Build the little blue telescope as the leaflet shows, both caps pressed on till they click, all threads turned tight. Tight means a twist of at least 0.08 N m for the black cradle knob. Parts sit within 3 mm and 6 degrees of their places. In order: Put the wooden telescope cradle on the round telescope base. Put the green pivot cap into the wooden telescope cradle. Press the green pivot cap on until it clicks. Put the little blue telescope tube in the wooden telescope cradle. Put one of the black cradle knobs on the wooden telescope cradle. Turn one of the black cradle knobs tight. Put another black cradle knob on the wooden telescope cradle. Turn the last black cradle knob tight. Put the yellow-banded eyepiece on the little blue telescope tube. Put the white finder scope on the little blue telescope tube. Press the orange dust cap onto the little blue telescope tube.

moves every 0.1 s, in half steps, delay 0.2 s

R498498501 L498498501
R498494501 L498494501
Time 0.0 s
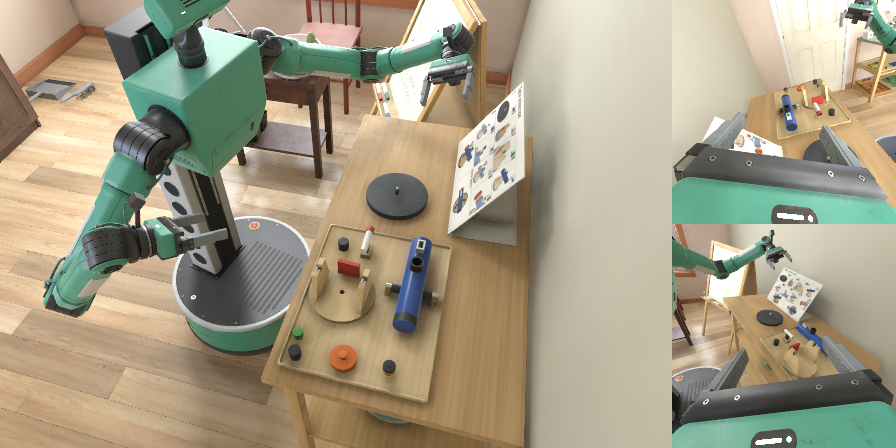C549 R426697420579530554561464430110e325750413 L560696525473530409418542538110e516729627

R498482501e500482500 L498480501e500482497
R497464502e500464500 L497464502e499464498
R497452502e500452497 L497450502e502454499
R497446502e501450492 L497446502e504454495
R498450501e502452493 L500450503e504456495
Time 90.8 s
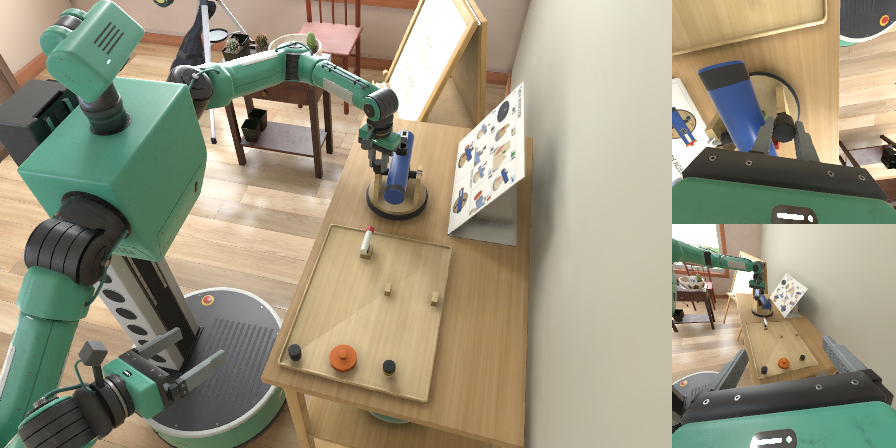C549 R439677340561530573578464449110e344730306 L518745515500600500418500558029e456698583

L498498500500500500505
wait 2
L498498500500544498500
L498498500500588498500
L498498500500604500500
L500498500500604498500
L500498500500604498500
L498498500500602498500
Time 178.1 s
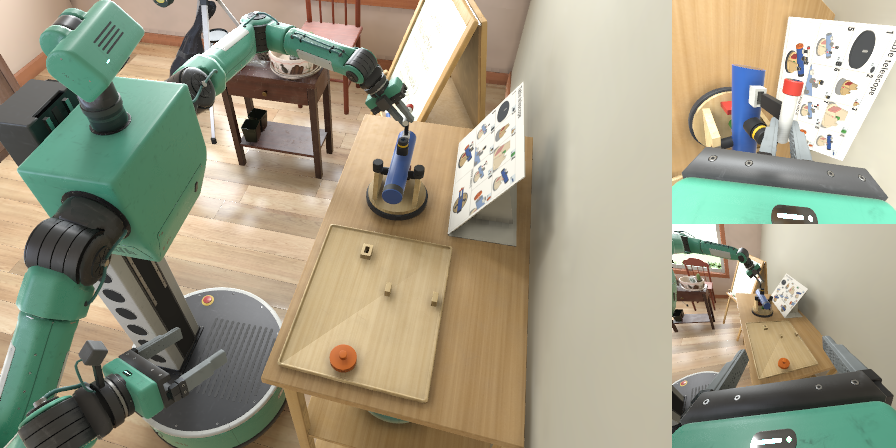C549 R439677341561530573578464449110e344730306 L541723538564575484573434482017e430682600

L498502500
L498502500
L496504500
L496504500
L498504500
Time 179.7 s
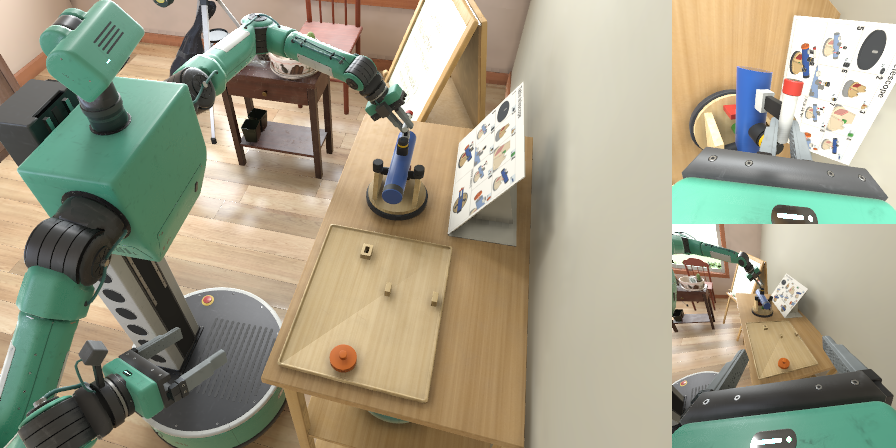C549 R439677341561530573578464449110e344730306 L541728538564575484573434482017e430683600

L498500500
hold
L498500500500500500521
hold
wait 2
L494494500
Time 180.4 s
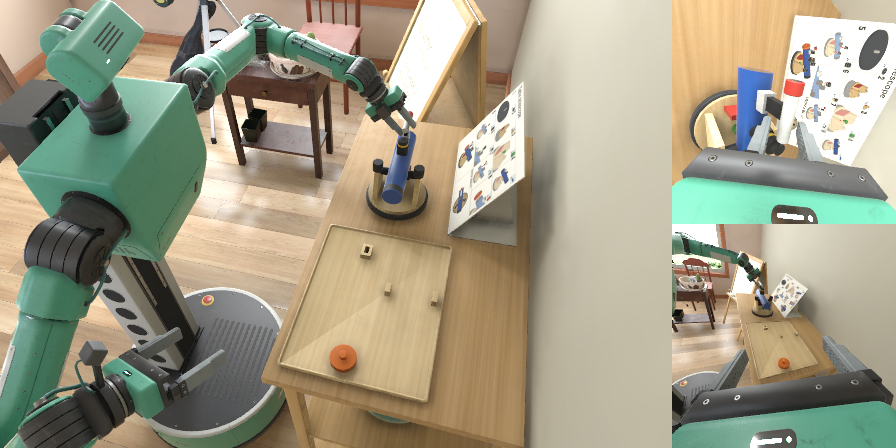C549 R439677341561530573578464449110e344730306 L541729538564575484573434482038e430684600

L480478502
L462460501502502500500
L444450482506512500500
L434456455512522497500
L440478428516526495500
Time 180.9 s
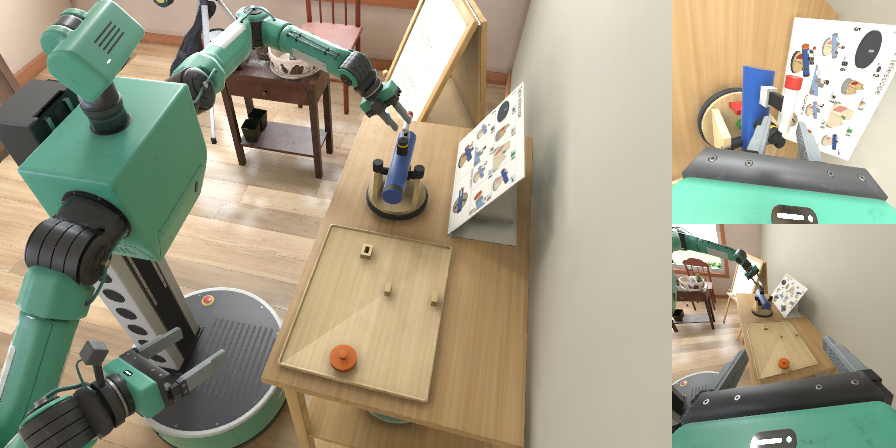C549 R439677341561530573578464449110e344730306 L536723538564576484573434480038e427678601

L451500410518530495500
L458514401518532497500
L462518401516530495500
L464518403516530495500
L464520401518530495500e561578461
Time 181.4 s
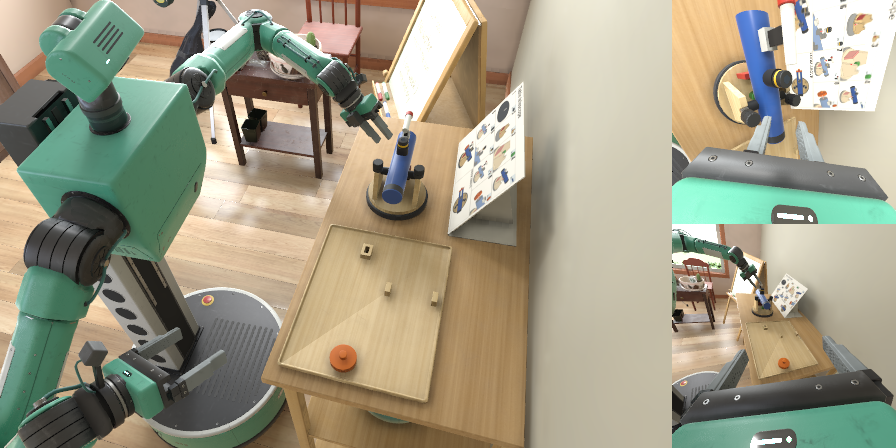C549 R439677341561530573578464449110e344730306 L522721515562576479561437452038e429681600

L466522400515530493500e561572455
L466524398515532493500e562576445
L466524402515530493500
L466524400515530491500
L468522402515530491500
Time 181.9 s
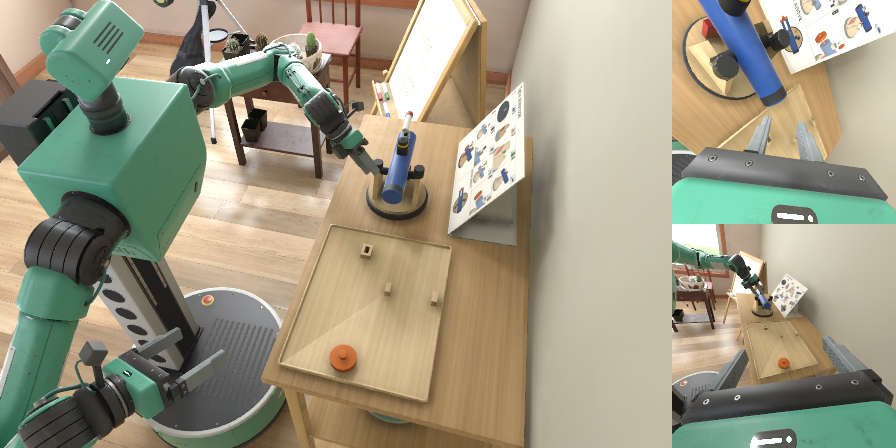C549 R439677341561530573578464449110e344730306 L512728488560576473540443428038e444702589

L466524402515530493500
L468524402515530491500
L468526402515530491500
L466526402515530491500
L468524402515530489500
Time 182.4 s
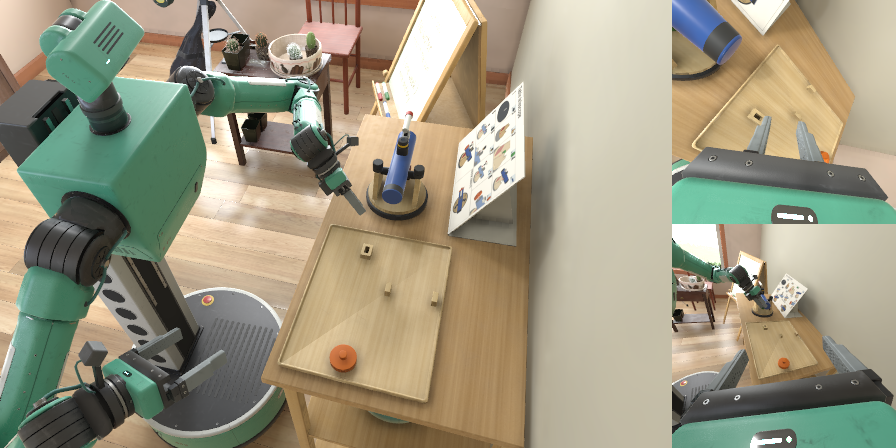C549 R439677340561530573578464449110e344730306 L504735461558575468512453412038e460718569

L468524402515530489500
L468524404513530489500
L468524404513530489500
L468524404513530489500
L468526404513530489500
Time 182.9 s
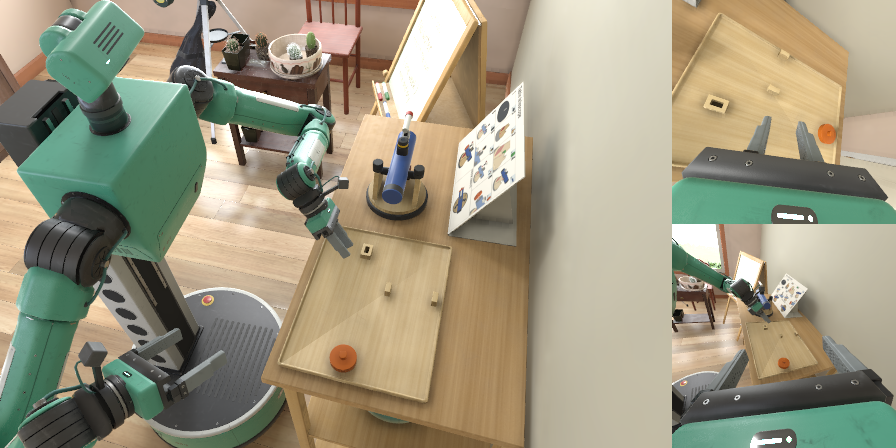C549 R439677340561530573578464449110e344730306 L496742433555575463482467407038e472727544

L470526404513530487500
L472526404513530487500
L475528406513530487500e511504415
L479532405513530487500
L485536411511528487500
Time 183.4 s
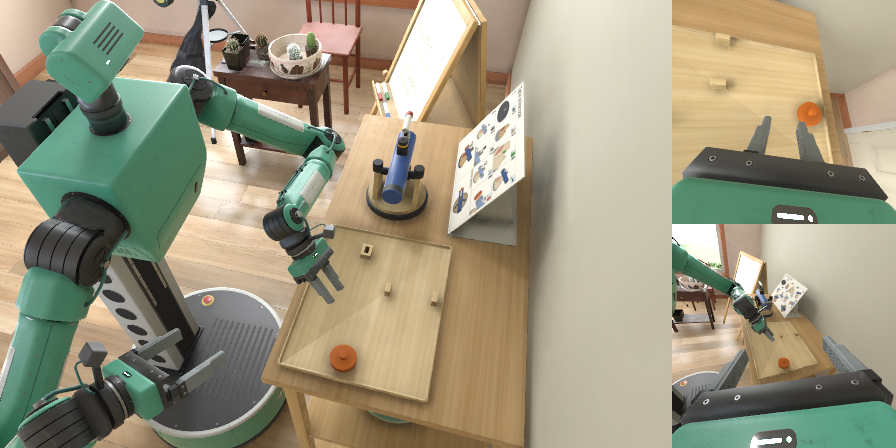C549 R439677340561530573578464449110e344730306 L488750405553574458453484413038e479729520

L496536428509524489500
L506536451507520491500
L512528473506514494500
L511516487504508496500
L506508496
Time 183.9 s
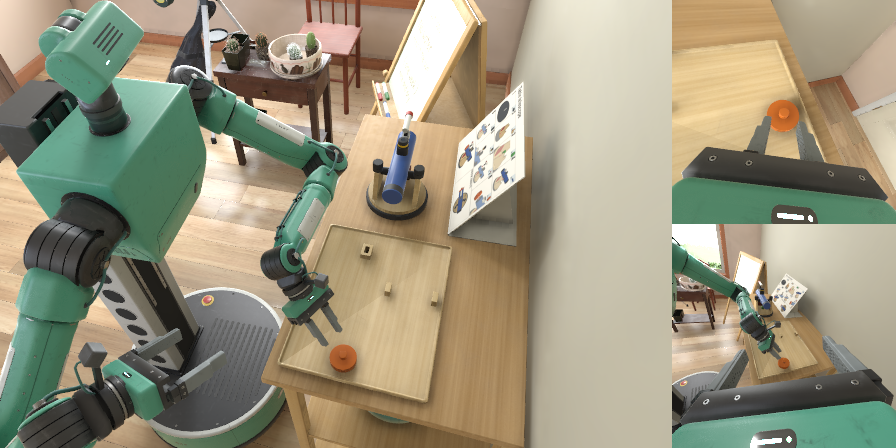C549 R439677340561530573578464449110e344730306 L487760385550573454434498425038e481728501

L502504500500502500500
hold
hold
hold
hold
hold
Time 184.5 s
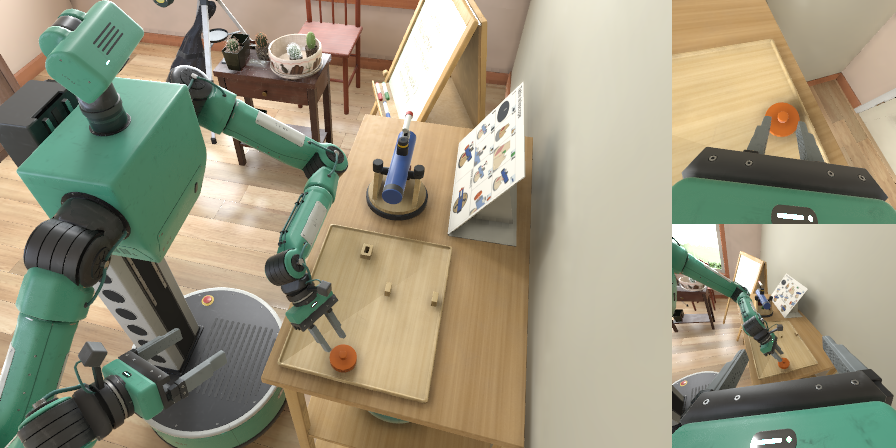C549 R439677340561530573578464449110e344730306 L489762384550573453431500427038e481728500

L498498504
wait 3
L511514493
L523530482
L521530482
L515522487
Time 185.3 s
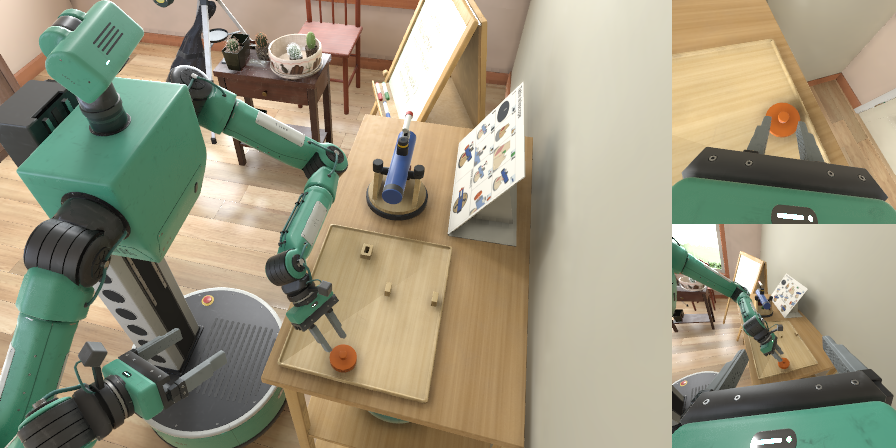C549 R439677340561530573578464449110e344730306 L490763383550573453431500427038e481728500

L509512491
L504506496
hold
hold
L500498502500500500462
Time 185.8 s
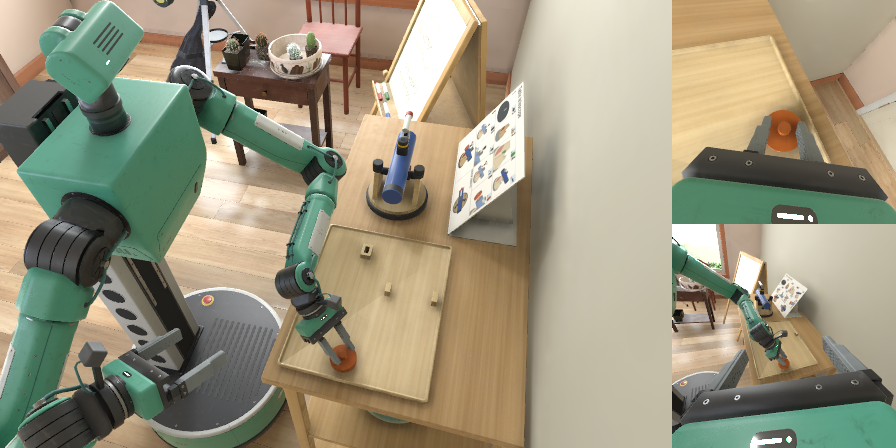C549 R439677340561530573578464449110e344730306 L494769379550573453431500427038e480729497

hold
hold
hold
L498496502
L498488502
L498478502
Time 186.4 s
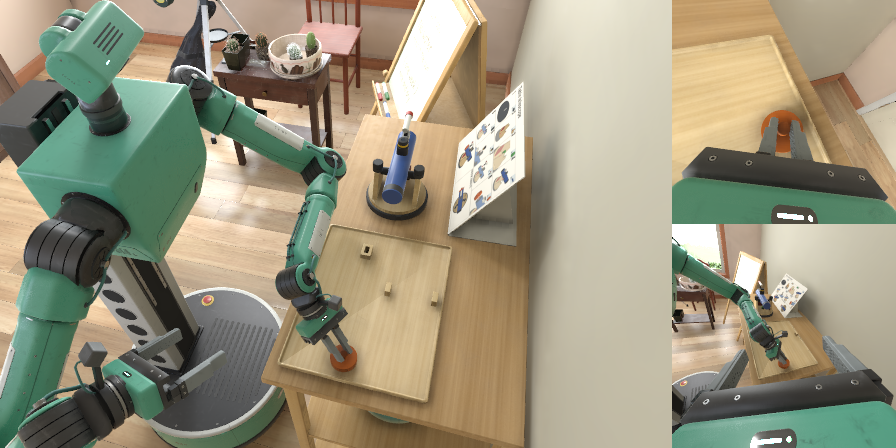C549 R439677340561530573578464449110e344730306 L494770379550573453431500427018e480729497

L498466502
L500458502
L500460502
L498466502
L498480502
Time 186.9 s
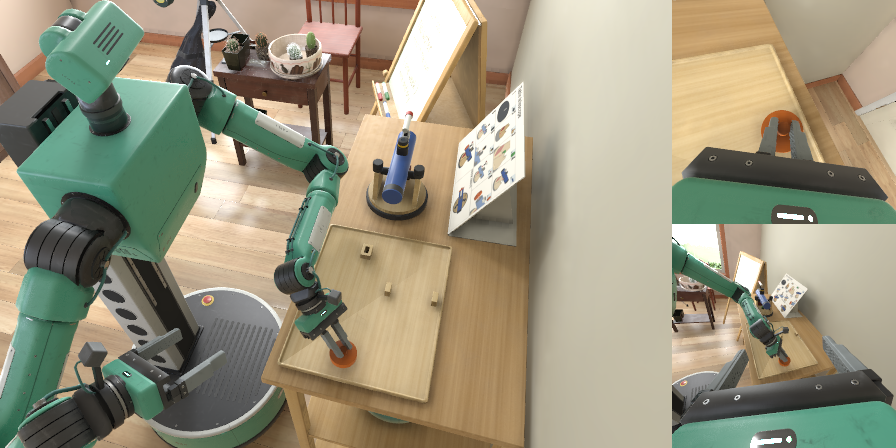C549 R439677340561530573578464449110e344730306 L494763379550573453431500427018e482726497

hold
hold
hold
R520500496508502501470 L496470506498498504500e502498500
R546502492516506505500 L495444518499494508500
R570506495525508506500 L496442552499488514500
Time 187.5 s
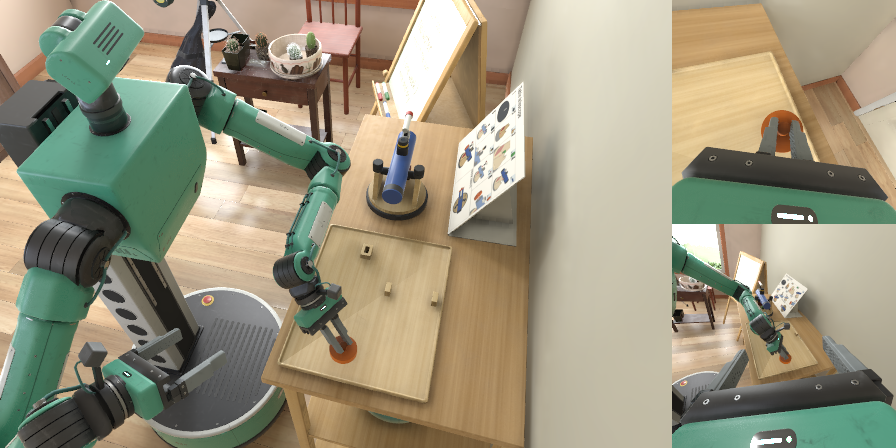C549 R439677340561530573578464449110e344730306 L494759379550573453431500427018e483724497

R586510499529508508500 L493448585498482520500
R595514511527508510500 L490462603498480522500
R596518523525506510500 L488476609498482522500
R593522533523502510500 L489484613496482522500
R591522541519500509500 L489488615496480522500e478508600
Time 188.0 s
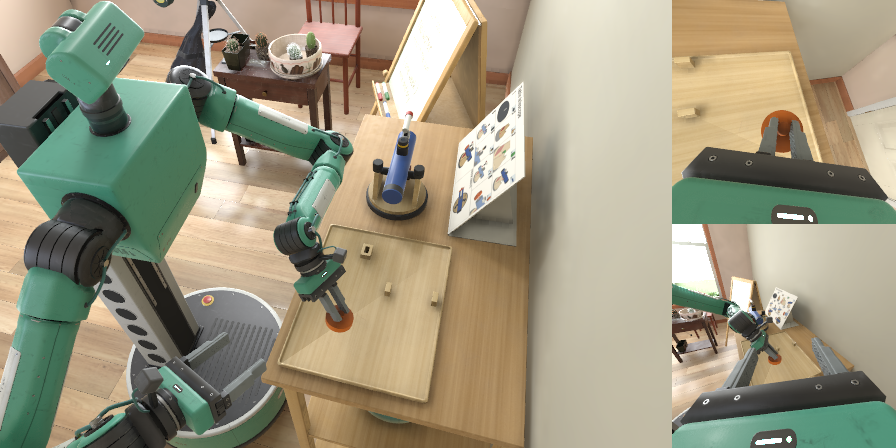C549 R459680339564518574577483438080e350726301 L492745396544579458442489419018e485722508

R588520549517500509500 L489490615496480522500e472506603
R583520558515500509500 L491490613494482523500e468498607
R577520566511498509500 L493492613492482523500
R574520572509496509500 L495494615492482523500
R568518577507496509500 L495494613492482521500
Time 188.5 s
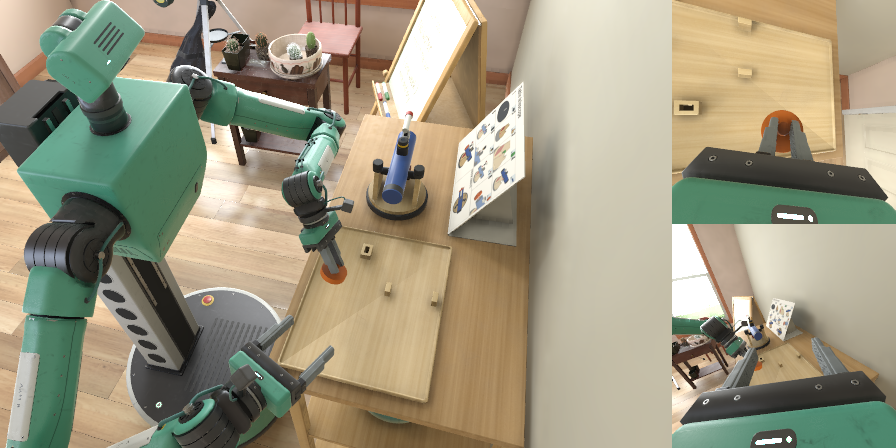C549 R484687351563511577577501437080e367723297 L490742426534585460460475412018e479723536

R565516581505494508500 L497494613492480521500
R559516586502494506500 L499492612490480521500
R555516590500494506500 L503494612487482519500
R551514592498494506500 L505494610487482519500
R548514595496492506500 L507494610487482519500
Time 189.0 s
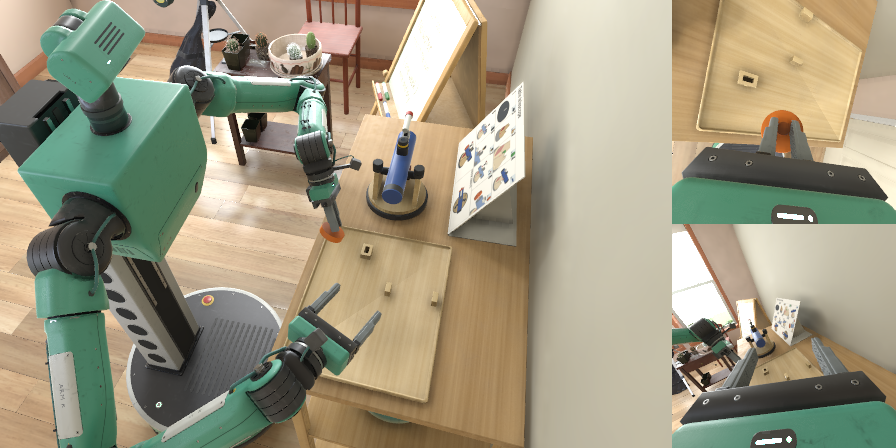C549 R503693371558511581580511441080e391727302 L489740457524587458483461410018e463715569

R544516595496492506500 L511494610487480519500
R538516595494494504500e578510550 L513496609487480517500
R534516596494494502500e574508552 L514496607487482517500
R530518598492492503500 L518496607485482517500
R524520596490492503500 L522496605485482515500
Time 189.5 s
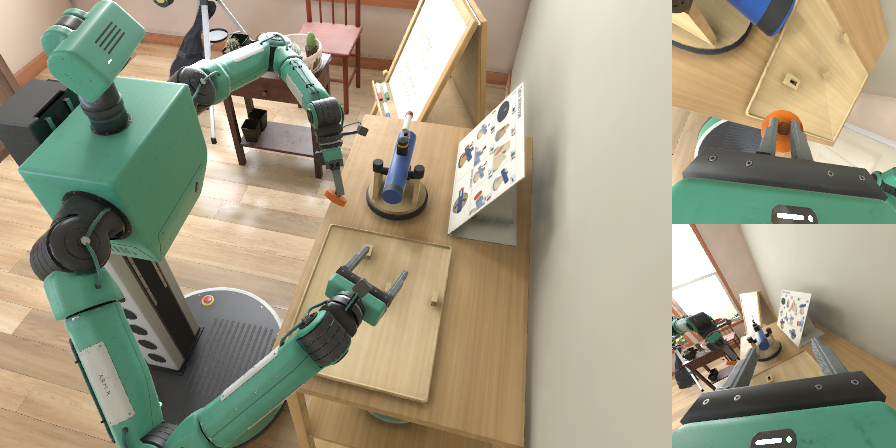C549 R516698397552516584583514446080e413729312 L492739487516585451507449414018e437693595

R520522597490492501500 L524496606485480515500
R516522597488492499500 L524496604483480513500
R514524599486492499500 L528498604483482513500
R510528598486492497500 L530498602483482513500
R508530596486492495500 L532498600483482513500
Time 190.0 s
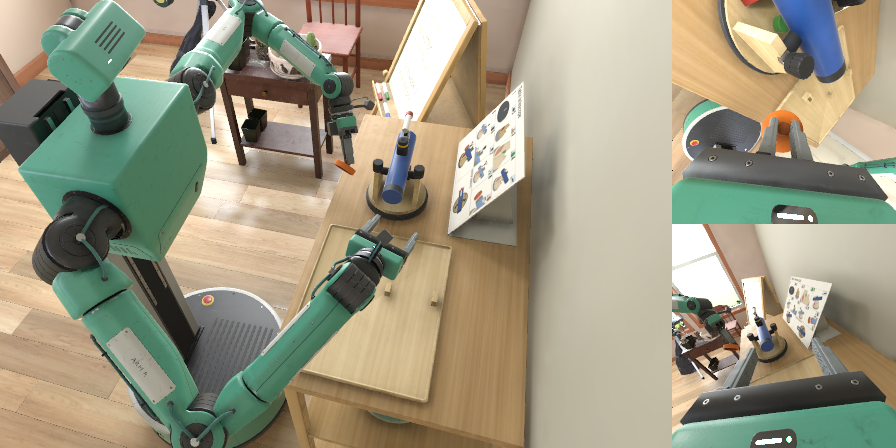C549 R523704424544525586587510452080e431729326 L498739516513579441530440426018e420668603

R503532594484492495500 L534496600483482513500
R499536592481492493500 L538498597481482512500
R497540591481492491500 L542498595481482510500
R495546589479492490500 L545498593481480510500
R493552587477492488500 L551498592481480510500
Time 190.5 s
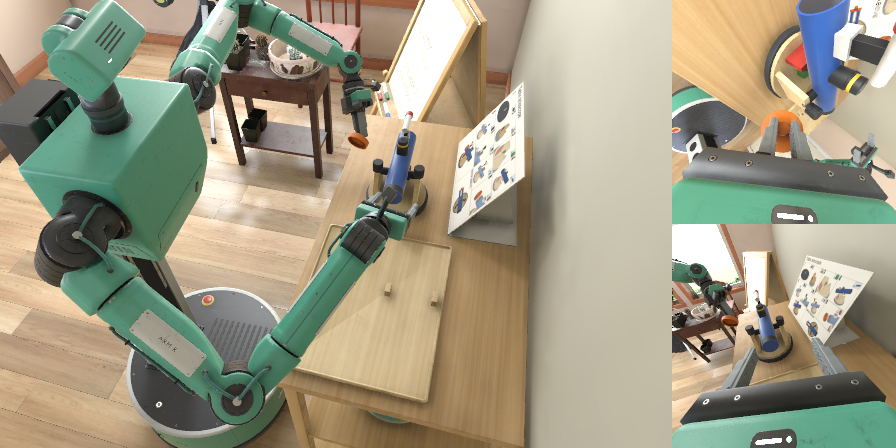C549 R525713452539536585591500459080e444727342 L508739544515570430549433444018e416664603

R492558581475492486500 L559498586481482510500
R492564575475490484500 L574498572481482508500
R491564567475490484500 L584498554481482508500
R494554551477492484500 L580496524482484505500
R495542535483494485500 L568494499486486503500
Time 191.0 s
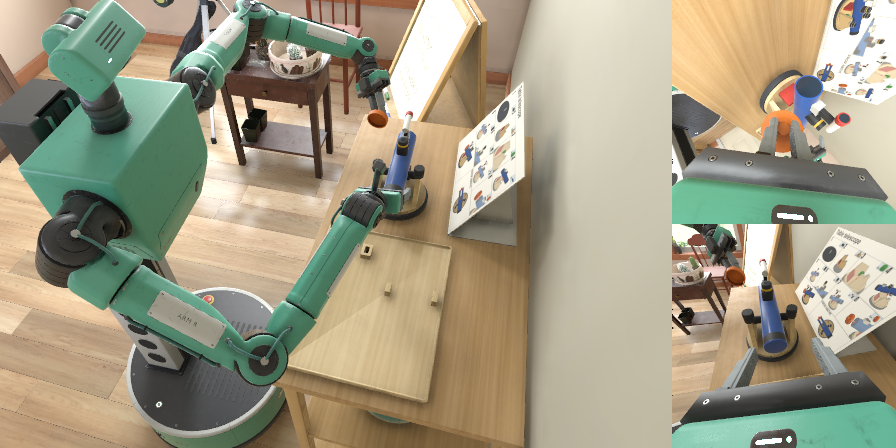C549 R524729475537550578593480469080e452725359 L525739569522557421563430468018e425676602

R495528518489496491500 L547494486492490503500
R495516508494498494500 L527494486494494502500
R496508504496500496500 L513496491
L506498498
hold
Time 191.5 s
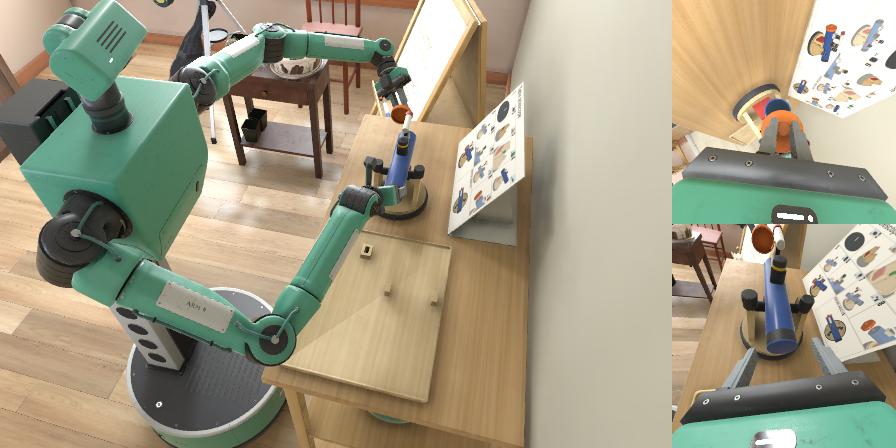C549 R523740484539557572591466478080e454725366 L541738571529548417569430483018e436690596

R498498498
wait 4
R496496498 L496496496
R496494498 L496496494
hold
hold
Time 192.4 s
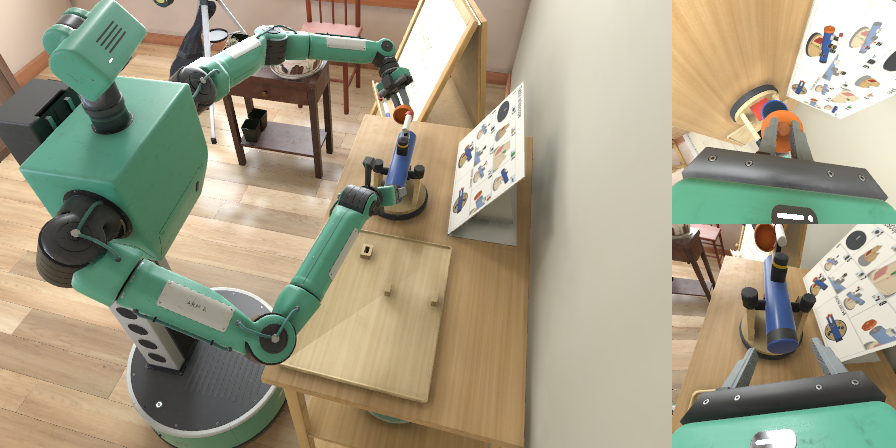C549 R523741485539557572591465478080e454725367 L542738571529548417569430483018e437691596

hold
R498506506
R501514514
R506520522
R510522527
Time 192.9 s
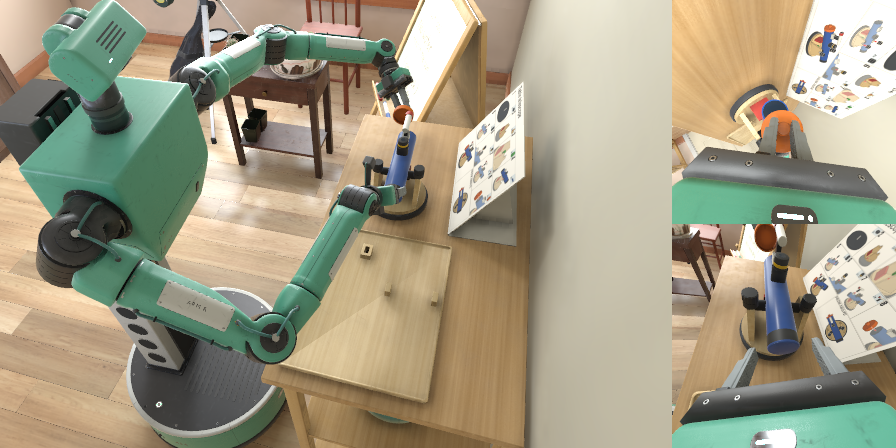C549 R523742486539557572591465478080e454725367 L542738571529548417569430483018e437691596

R510522529
R512522529
R514522529
R514520527
R510518523
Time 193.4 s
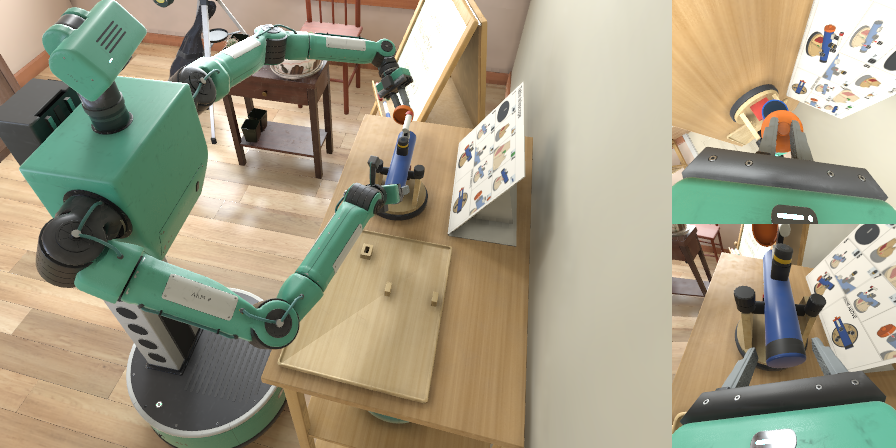C549 R527748494539557572591466478080e455726376 L542738571529548417569430483018e437691596

R507514517
R505508512
R503504508
R500500504
hold
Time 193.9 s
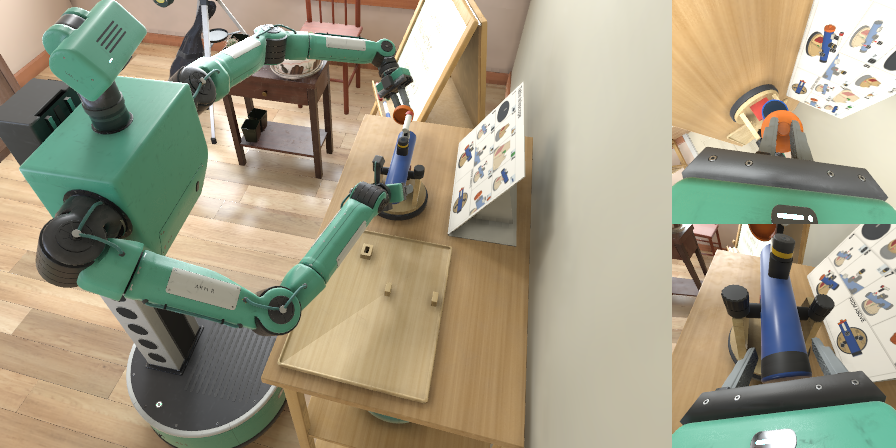C549 R530753500539557572591465478080e455726383 L542738571529548417569430483018e437690596

R498498500
R498498498500500500460
R498498498500500500460
R498498498500500500460
R498496498500500500460
R496498498500500500490
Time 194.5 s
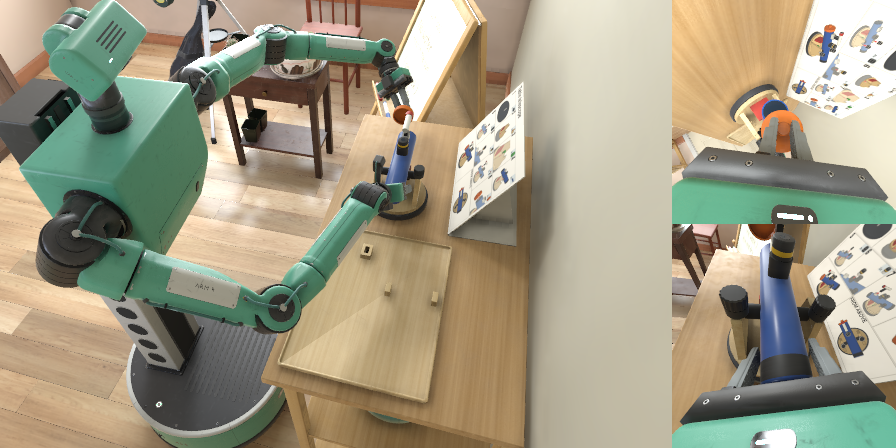C549 R531753500539557572591465478059e455726384 L542738571529548417569430483018e437690596

R496498498500500500490
R498498498500500500490
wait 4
L505512492e513530487
L513532483e518550478
L516548473498500500500e526556474
L517550467e526554472
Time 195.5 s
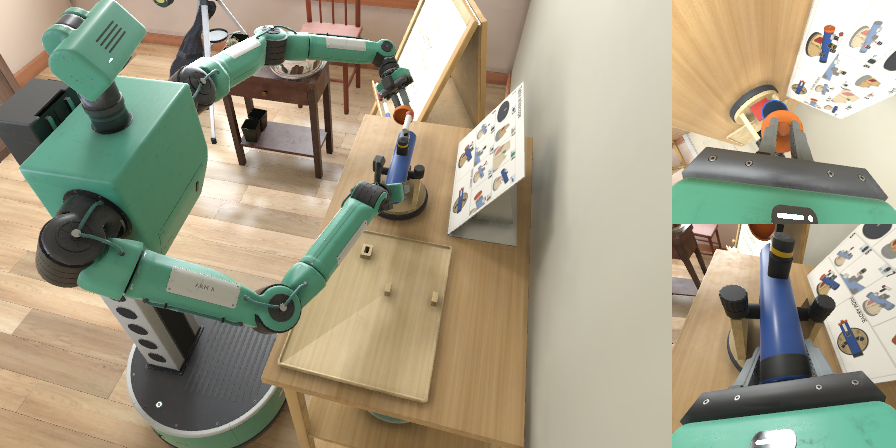C549 R531753500539557572591465478058e455726384 L543739570529548417569429483018e438693595

L507534461e513540481
L495512464e498522494
L490500475e494514498
L493496485e498508498
L495496488e502504498
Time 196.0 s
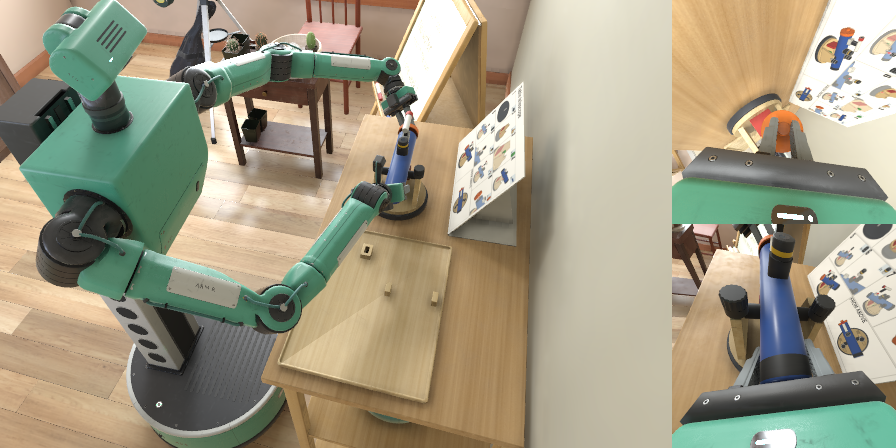C549 R531753500539557572591465478058e455726384 L546750561529547417569429484018e440703591

L495496488e502504498
L495496488500502500500e504504496
L495496488e504504496
L495496488e502502498
L495498490
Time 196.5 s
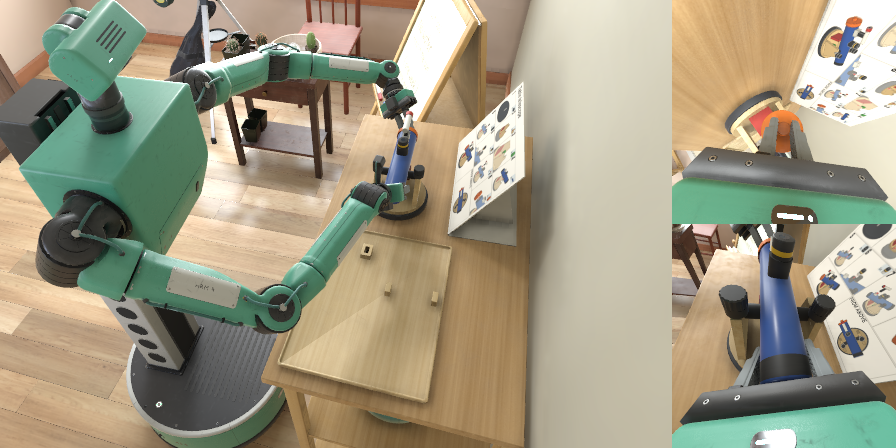C549 R531753500539557572591465478058e455726384 L545750558529547417569429484018e439703592

L495498492
hold
hold
hold
R498498504 L495498490
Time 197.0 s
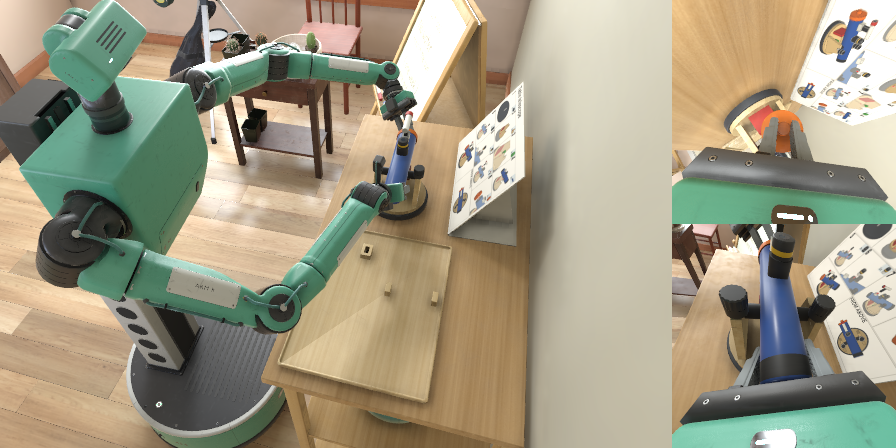C549 R531753500539557572591465478058e456726384 L545750556528547417569429483018e438703592

R499498510 L493496483
R501498516 L492496479
R502496522 L492498473
R502496526 L492500471
R500494528 L489500467
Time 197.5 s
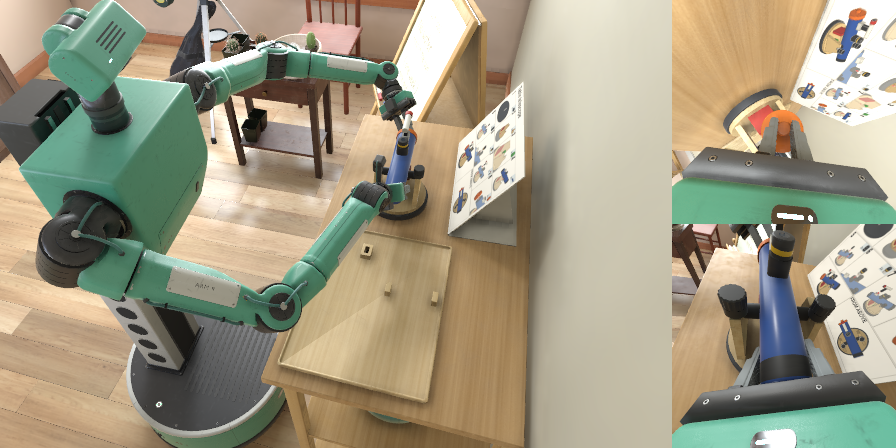C549 R531754500539558571591465478058e456725385 L544749556530548418569429483018e437702593

R498494524 L489500467
R498494520
hold
hold
R495494510 L494500476
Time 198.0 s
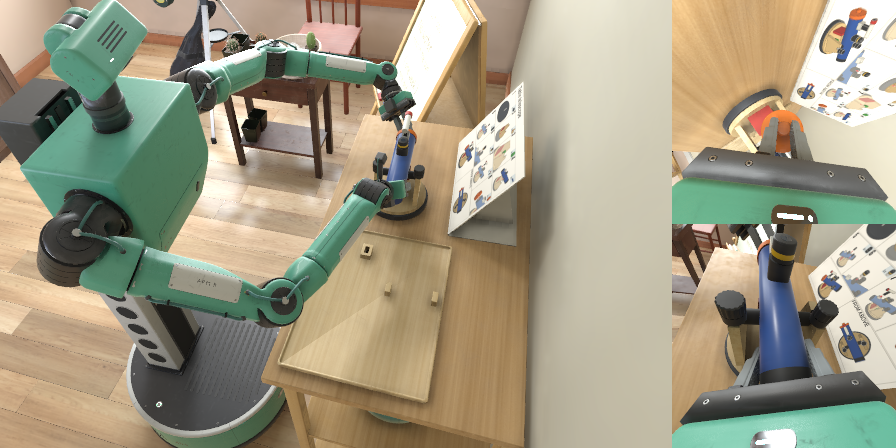C549 R532754503539558571591465479058e456725387 L544749555531549418569429484018e436701594

R495494508 L495500482
R494494504 L497500490
R494494500 L498498498
R494496498 L498498500
R494496494 L498498502
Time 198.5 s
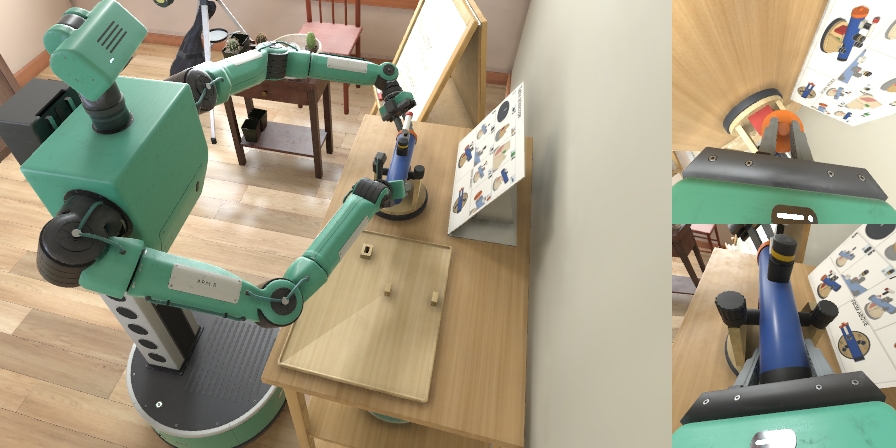C549 R532754503539558571591465478058e456725387 L544750555529548417569429483018e437702593

hold
hold
hold
R495498492 L498496504
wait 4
R496498494 L496496502
R496498496 L496496498
hold
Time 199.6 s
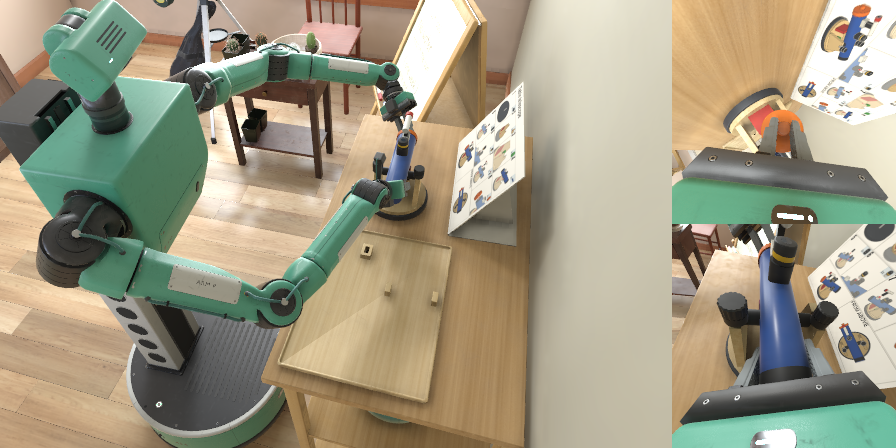C549 R531753503540557572591465478058e456725387 L545750555528547416569429483018e438703592

hold
R496498498500500502522 L496496498500500500520
hold
hold
R498496498 L498498498
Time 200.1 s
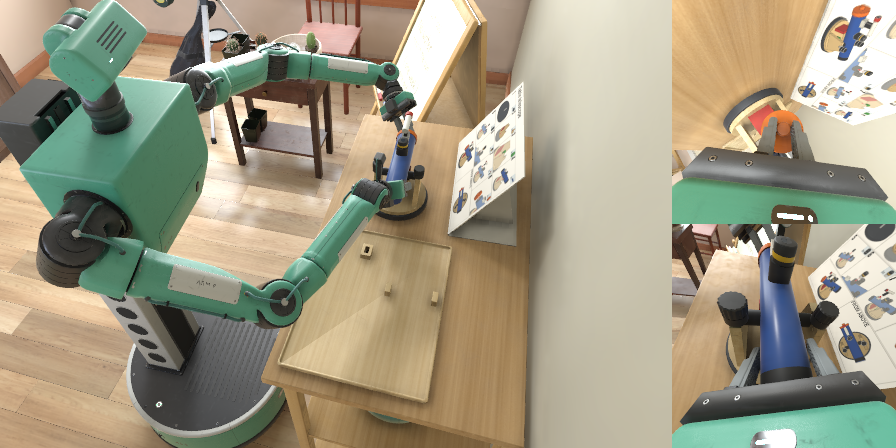C549 R531754503539558572591465478076e456725387 L544750555528547417569429483032e438703592

R493490489 L496494506
R484476473 L489486519
R477460458 L485476533
R470444450 L480468546
R475430458 L478464554
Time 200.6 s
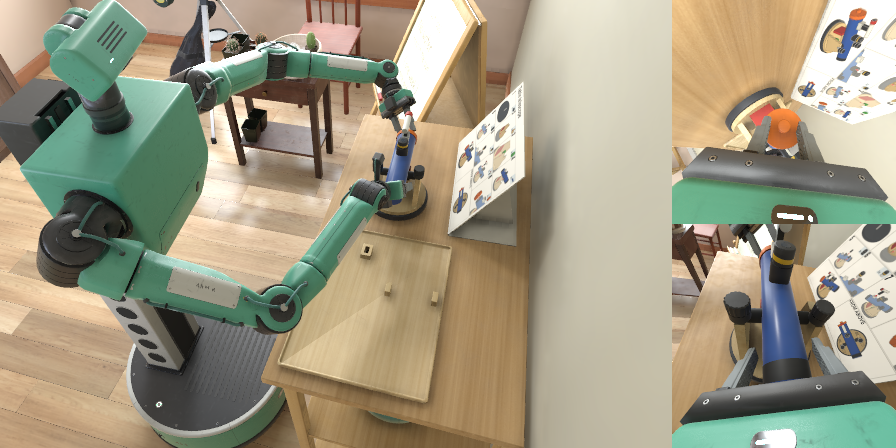C549 R529750499539558572591466478080e456725384 L543748558528547416569430483038e437702593

R486418477 L478466554
R496412498e518468505 L478466554
R503410510e522462518 L478468554
R503418514 L480468548
R503434512 L483474537
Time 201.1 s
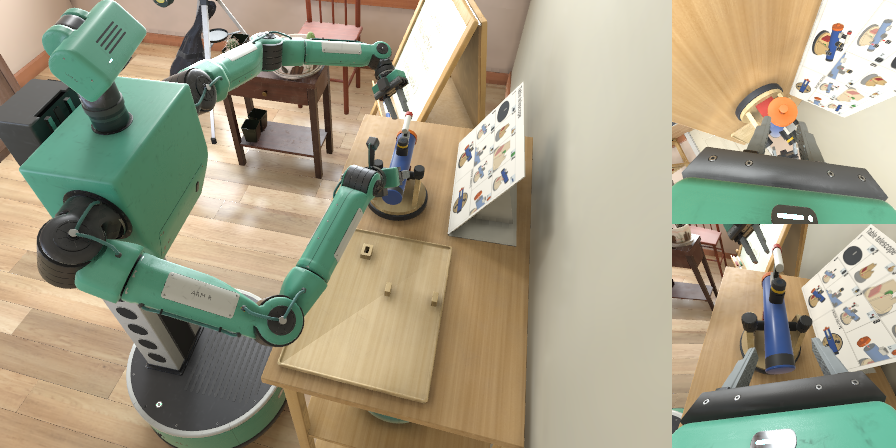C549 R526730493539558572591466478080e458720374 L538740573528547417569430483038e433696596

R503450508 L486480527
R502466504 L491486517
R498480502 L493490509
R498488500
hold
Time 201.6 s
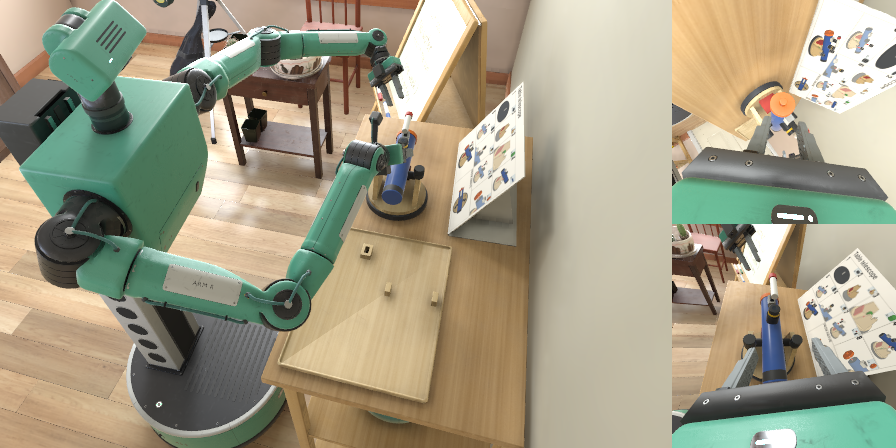C549 R527716495539558572591466478080e463711378 L535735582528547416569430483038e432693597

L496498498
hold
hold
hold
hold
